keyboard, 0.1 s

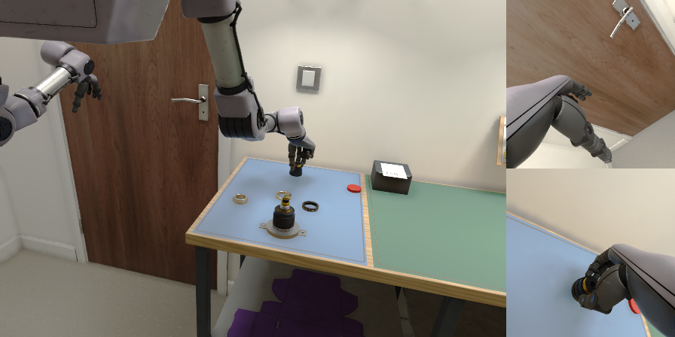R 178 483 1150, 0 100 0, 55 0 83, 33, tips 15 22 124, 22 69 125, 5 69 125, -11 40 60, -27 38 54. L -551 292 1167, -25 94 24, -23 18 -96, 96, tips 15 12 123, 26 -105 124, 5 -106 125, -16 -106 122, -40 -102 103. Base. Camera 544, 2 40 92, 100 -5 0

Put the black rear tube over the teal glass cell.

R> a4 r8 s21 q1 x15 thumb 0 1 -1 little 0 1 -1
